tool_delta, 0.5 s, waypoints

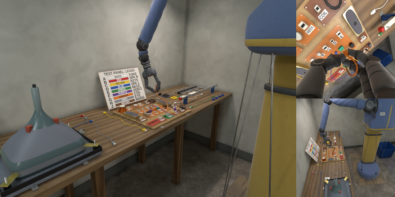R 55 354 1383, 33 93 -18, 94 -33 4, 0, tips 0 -10 175, 15 15 179, -15 0 173. Base. Camera 1232, 0 29 96, 100 0 0

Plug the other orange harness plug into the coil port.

R608432501496496470501t500522488i500474488m500491495 B500500500
